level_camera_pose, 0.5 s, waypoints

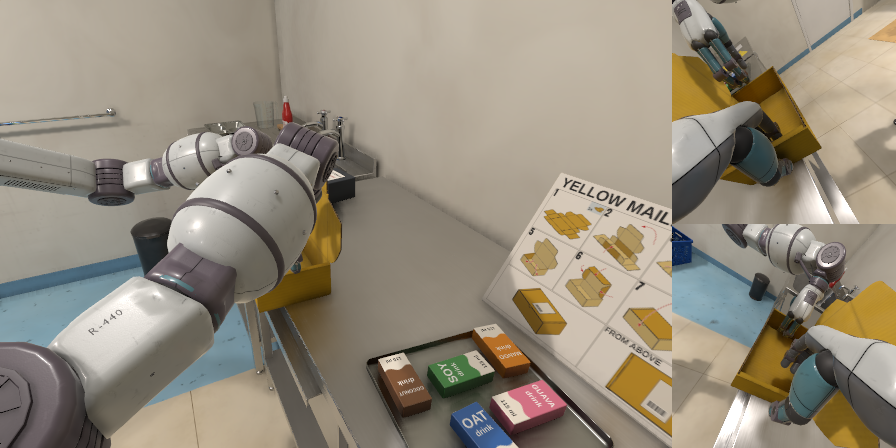R -97 399 642, 3 100 -6, -29 7 96, 64, tips 22 16 153, 30 101 155, 6 100 154. L -197 491 859, -1 100 5, -40 -5 91, 4, tips 22 -47 152, 30 -70 153, 6 -72 153. Base. Camera 523, -1 46 89, 100 2 0
R476600411503600494471507596064t500500500i500500500m500500500 L451623465499600505460495591004t500500500i500500500m500500500 B500500500

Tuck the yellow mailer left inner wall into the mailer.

R492587381500600498517502599065 L462623470498600506457494590000t502477491i499513495m501506498
